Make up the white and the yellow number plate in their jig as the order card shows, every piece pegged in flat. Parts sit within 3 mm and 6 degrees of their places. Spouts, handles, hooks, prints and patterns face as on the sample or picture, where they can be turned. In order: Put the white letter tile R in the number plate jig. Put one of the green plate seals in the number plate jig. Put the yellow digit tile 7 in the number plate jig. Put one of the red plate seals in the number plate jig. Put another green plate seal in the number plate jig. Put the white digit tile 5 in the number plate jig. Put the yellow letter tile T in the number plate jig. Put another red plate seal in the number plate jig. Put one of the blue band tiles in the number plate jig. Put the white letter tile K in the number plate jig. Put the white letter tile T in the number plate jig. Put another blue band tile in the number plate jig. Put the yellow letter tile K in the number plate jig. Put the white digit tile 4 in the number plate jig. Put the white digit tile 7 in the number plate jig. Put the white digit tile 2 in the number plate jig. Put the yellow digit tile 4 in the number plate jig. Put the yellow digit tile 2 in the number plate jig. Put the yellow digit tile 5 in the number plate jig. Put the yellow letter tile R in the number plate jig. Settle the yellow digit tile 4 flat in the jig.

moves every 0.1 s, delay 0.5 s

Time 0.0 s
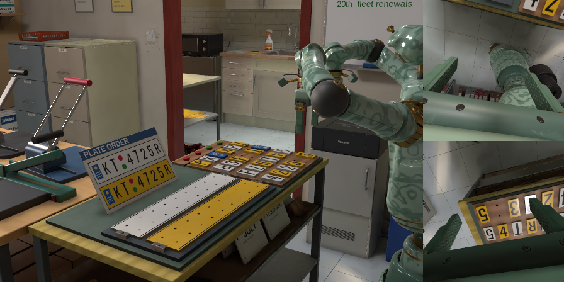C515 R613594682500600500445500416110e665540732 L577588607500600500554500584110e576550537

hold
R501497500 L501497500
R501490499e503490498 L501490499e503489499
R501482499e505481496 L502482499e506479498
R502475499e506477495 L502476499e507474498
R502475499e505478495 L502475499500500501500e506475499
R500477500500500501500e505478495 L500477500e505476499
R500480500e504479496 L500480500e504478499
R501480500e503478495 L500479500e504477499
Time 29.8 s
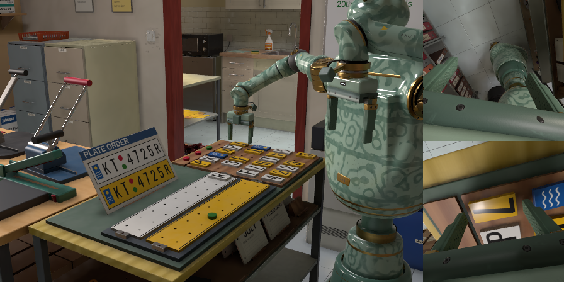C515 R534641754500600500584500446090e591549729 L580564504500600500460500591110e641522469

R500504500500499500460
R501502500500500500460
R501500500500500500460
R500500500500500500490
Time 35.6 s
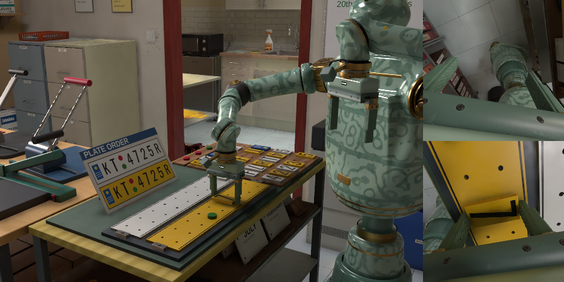C515 R513642592500600500416500555076e525570661 L580564504500600500460500592110e641522469

R500498500
R500496500
R500495500
R501498500
hold
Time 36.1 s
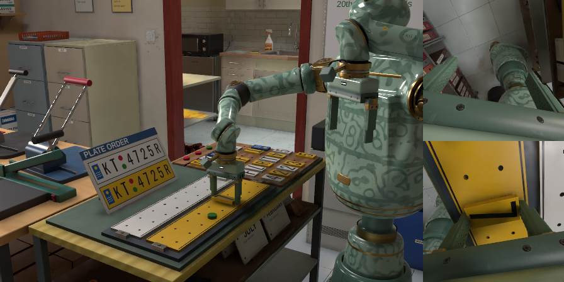C515 R513643592500600500416500554075e525570661 L580564504500600500460500591110e642522469

hold
R500500500504500499500
R500500500507499497500
R500499500506499498500
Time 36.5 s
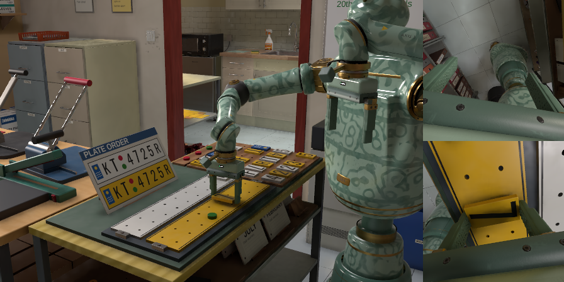C515 R513641592500600500416500554075e525569662 L580564504500600500460500591110e642522469

R501500500504500499500
R501501501
R500502501
R500503500
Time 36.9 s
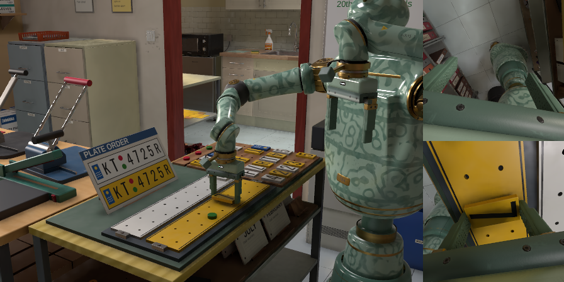C515 R513642592501600504416499554075e525569660 L580564504500600500460500591110e641522469

R501504500500500500510
hold
R500502500
hold
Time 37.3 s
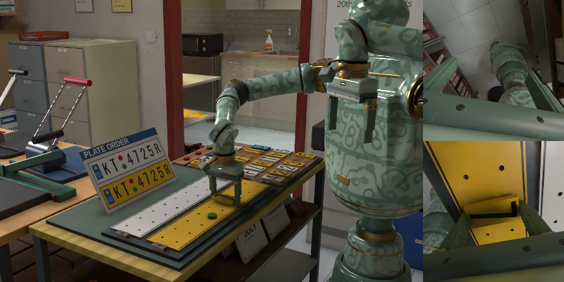C515 R513642592503600509415498553075e524568656 L580564504500600500460500591110e641522469

hold
R500499500
R500498500500500500460
R500498500500500500460
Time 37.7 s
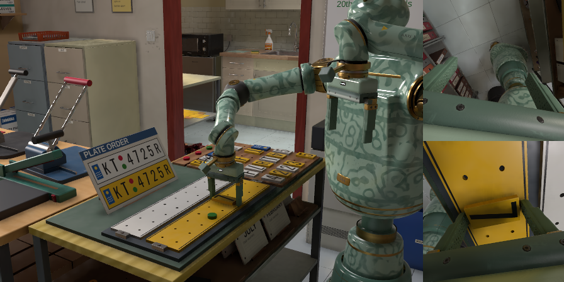C515 R513643592503600509415498553085e524568656 L580564504500600500460500591110e641522469

R500498501500500500460
R500499501500500500490
R500499500500501500490
R500499500500501501490
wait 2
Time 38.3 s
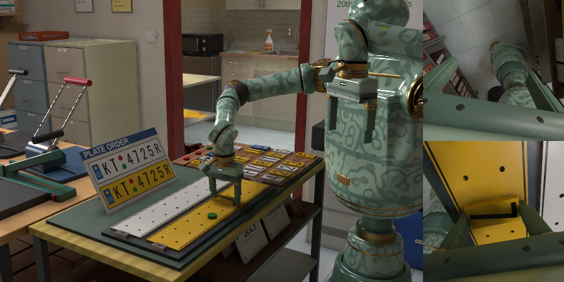C515 R513643592503600509415498553075e524568656 L580564504500600500460500591110e641522469

hold
hold
hold
hold
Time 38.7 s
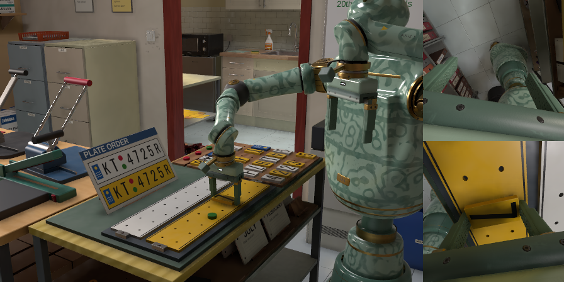C515 R513643592503600508416498554075e524568656 L580564504500600500460500591110e641522469

R501499501
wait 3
R501497499500499500500
R501496499
R500498499
R500501500
R500504500
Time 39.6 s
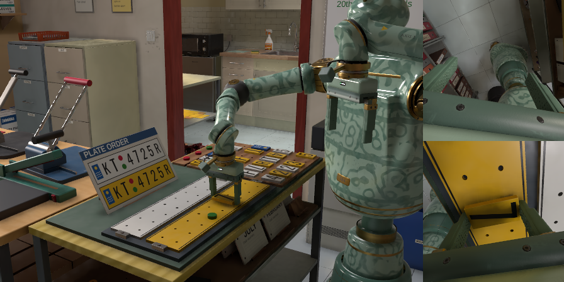C515 R513642593503600509416498554075e524568656 L580564504500600500460500591110e641522469

R500505500
R500505500
R500507500500500500500
R500508500
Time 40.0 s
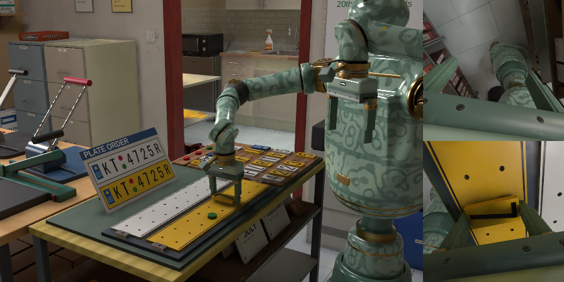C515 R513642592503600509415498553075e524568656 L580564504500600500460500591110e641522469

R500510500
R500511500
hold
hold
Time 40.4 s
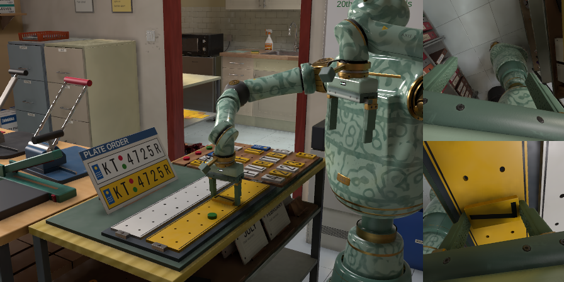C515 R513643592503600508415498553075e524568656 L580564504500600500460500592110e641522469

R500505500
R500501500501500501513
R500500500
R501500500
hold
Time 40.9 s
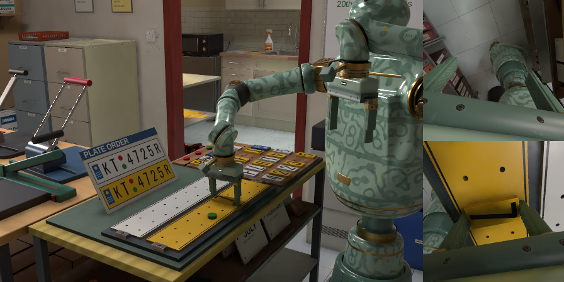C515 R513643592504600508415499553075e524569656 L580564504500600500460500592110e641522469

hold
R500498500
R500496500498500501500
R500493501496500502500
